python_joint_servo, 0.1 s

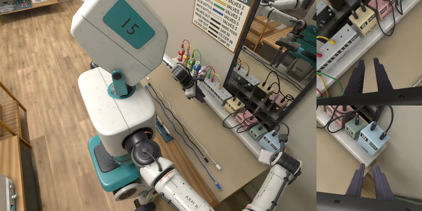R joints 96 79 -96 97 91 -53 -20, 562 -423 165, 55 18 -81, 55 -81 20, 23. L joints 85 26 -87 114 52 -80 52, 511 11 151, 55 -18 -81, -55 -81 -19, 23. Torso joints 330. Base. Camera -33 -473 942, 29 55 -78, 88 -48 -1
right.servo_j([1.669, 1.385, -1.681, 1.696, 1.590, -0.932, -0.350])
right.gripper.move(0.023)
left.servo_j([1.479, 0.448, -1.517, 1.987, 0.912, -1.403, 0.916])
left.gripper.move(0.023)
torso.move(0.330)
base.move(0.000, 0.000, 0.000)

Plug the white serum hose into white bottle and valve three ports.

right.servo_j([1.701, 1.400, -1.666, 1.740, 1.562, -1.087, -0.422])
left.servo_j([1.524, 0.543, -1.517, 2.058, 1.067, -1.461, 0.769])
